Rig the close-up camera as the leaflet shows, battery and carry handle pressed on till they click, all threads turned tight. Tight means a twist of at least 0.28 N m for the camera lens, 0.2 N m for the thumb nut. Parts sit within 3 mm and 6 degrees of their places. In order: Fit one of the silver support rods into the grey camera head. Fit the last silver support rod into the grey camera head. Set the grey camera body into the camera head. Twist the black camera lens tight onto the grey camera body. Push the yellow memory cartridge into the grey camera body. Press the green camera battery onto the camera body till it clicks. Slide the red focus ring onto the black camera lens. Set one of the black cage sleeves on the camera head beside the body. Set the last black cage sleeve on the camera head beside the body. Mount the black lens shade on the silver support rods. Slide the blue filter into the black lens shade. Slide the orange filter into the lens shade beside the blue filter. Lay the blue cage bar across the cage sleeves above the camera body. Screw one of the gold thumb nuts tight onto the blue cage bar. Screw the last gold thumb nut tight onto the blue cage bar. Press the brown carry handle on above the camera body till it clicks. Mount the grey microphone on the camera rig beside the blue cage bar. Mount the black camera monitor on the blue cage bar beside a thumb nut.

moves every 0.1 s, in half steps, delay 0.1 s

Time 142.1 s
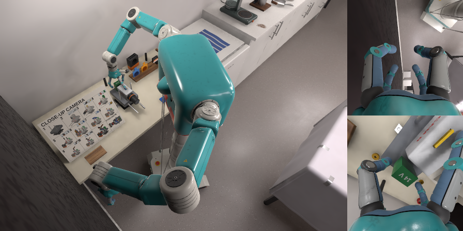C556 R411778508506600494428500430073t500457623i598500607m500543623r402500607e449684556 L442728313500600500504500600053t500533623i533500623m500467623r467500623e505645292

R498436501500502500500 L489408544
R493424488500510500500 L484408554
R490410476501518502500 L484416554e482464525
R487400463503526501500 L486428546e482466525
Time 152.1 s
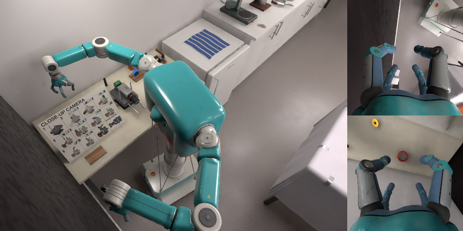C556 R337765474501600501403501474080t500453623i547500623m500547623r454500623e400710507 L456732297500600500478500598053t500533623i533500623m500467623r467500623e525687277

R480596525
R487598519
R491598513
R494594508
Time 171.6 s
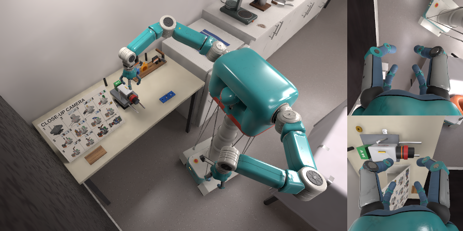C556 R440746478499600500501500400066t500460623i539500623m500540623r460500623e494681526 L551732328500600500478500598053t500533623i533500623m500467623r467500623e620687308

R502498499500500500500
hold
R502498501
B503500498
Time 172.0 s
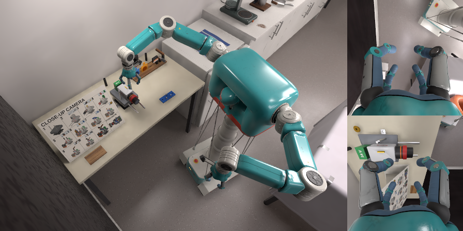C556 R440746478500600500502500400066t500460623i539500623m500540623r460500623e494681526 L551732328500600500478500598053t500533623i533500623m500467623r467500623e620687308

B511500491
B521500481
R496502499 B531499469
R496502501 L494500500 B541498460
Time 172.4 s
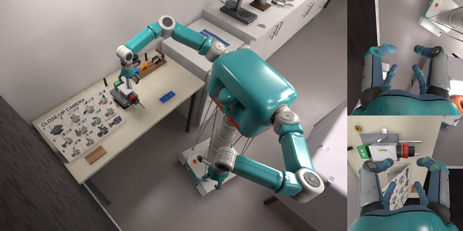C556 R438745478500600500500500400066t500460623i539500623m500540623r460500623e491681525 L546732327500600500480500598053t500533623i533500623m500467623r467500623e614687305

B550497454
B557495451
R496500502 L496500500 B563494449
B567493450
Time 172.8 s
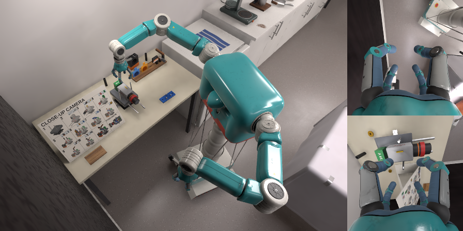C556 R426745492500600500486500401066t500460623i539500623m500540623r460500623e486681531 L511732327500600500493500600053t500533623i533500623m500467623r467500623e576687296

B568492454
B569491457
B567490464
R500498500 B563489469
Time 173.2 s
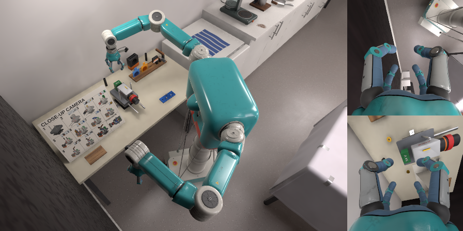C556 R412745513500600500467500406066t500460623i539500623m500540623r460500623e478681540 L463732334500600500513500599053t500533623i533500623m500467623r467500623e521687291

B559489474
B553488480
R503496500 B545487486
R503496497 L507496499 B536486494
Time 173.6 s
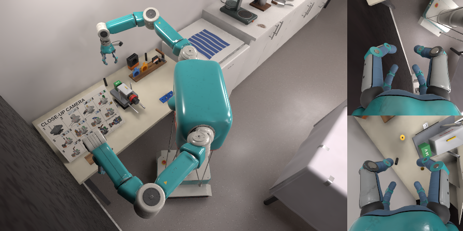C556 R401746529500600500454500411066t500460623i539500623m500540623r460500623e471681546 L426732345500600500527500596053t500533623i533500623m500467623r467500623e477687294

B526485504
B514485514
hold
hold
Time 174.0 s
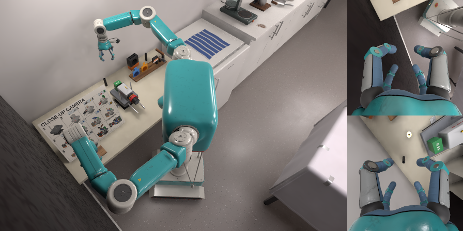C556 R394746535500600500449500414066t500460623i539500623m500540623r460500623e466681548 L411733349501600500532500595053t500533623i533500623m500467623r467500623e461687296

hold
hold
hold
hold
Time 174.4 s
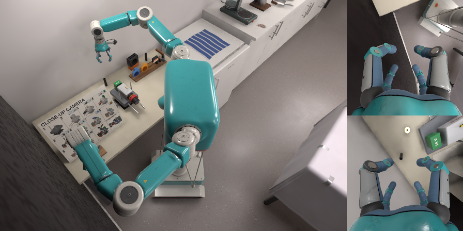C556 R392746532500600500452500412066t500460623i539500623m500540623r460500623e463681547 L414732347500600500529500596053t500533623i533500623m500467623r467500623e464687295

hold
hold
hold
R500502500t500501500i499500500m500499500 B500500500
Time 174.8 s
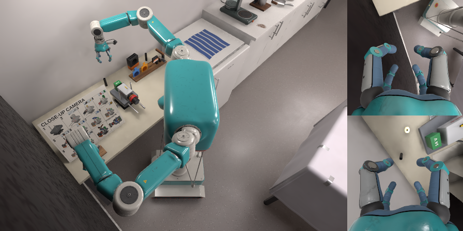C556 R392746532500600500452500412066t500460623i539500623m500540623r460500623e463681547 L414732347500600500529500596053t500533623i533500623m500467623r467500623e464687295

R492524500t500509500i491500500m500491500r509500500
R482550505t500512500i488500500m500488500r512500500
R475574503t500512500i488500500m500488500r512500500
R469586504500502500500t500504499i493500498m500494498r506500499
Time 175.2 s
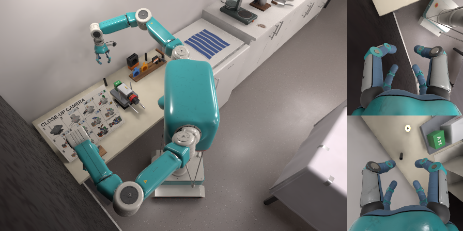C556 R389753532500600500452500412049t500470623i531500623m500532623r468500623e458687545 L414732347500600500529500596053t500533623i533500623m500467623r467500623e464687295

R469590504t500518492i473500488m500474488r526500489
R470592505503502500500t500502500i498500500m500497500r504500500e463558467
R476590505t500513495i482500492m500482493r518500492e467554465
R480586503t500494504i510500505m500509505r491500505
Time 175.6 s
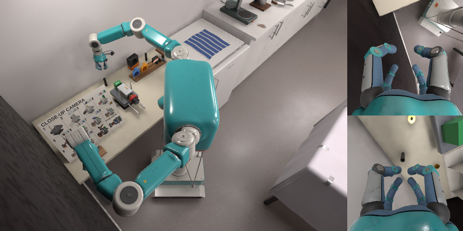C556 R383771533501600500451501413021t500482619i515500618m500516618r484500618e452696540 L414732347500600500529500596053t500533623i533500623m500467623r467500623e464687295

R489572503r492500504
R497554500
R501528501
R503508500
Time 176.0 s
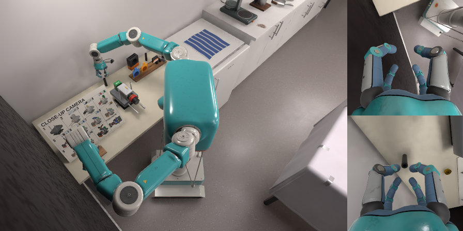C556 R380787533501600501451501413033t500476623i522500623m500523623r477500623e448707534 L414732347500600500529500596053t500533623i533500623m500467623r467500623e464687295

hold
hold
hold
hold
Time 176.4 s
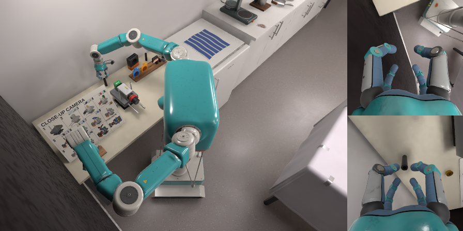C556 R381788533501600501451501413035t500476623i524500623m500524623r476500623e448708534 L414732347500600500529500596053t500533623i533500623m500467623r467500623e464687295

hold
R501494501
hold
hold
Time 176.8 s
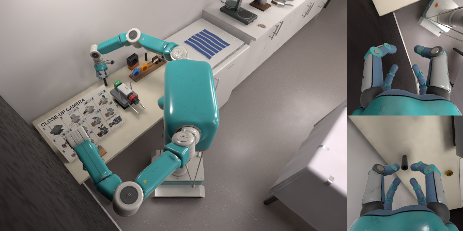C556 R381788533501600501451501413035t500476623i524500623m500524623r476500623e448708534 L414732347500600500529500596053t500533623i533500623m500467623r467500623e464687295

hold
R503512500
R500528500
R500534500500502500500
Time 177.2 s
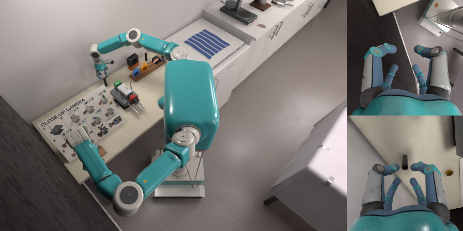C556 R381790533501600501451501413035t500476623i524500623m500524623r476500623e447710533 L414732347500600500529500596053t500533623i533500623m500467623r467500623e464687295

R501530499
R503526500
R503524500
R503514500
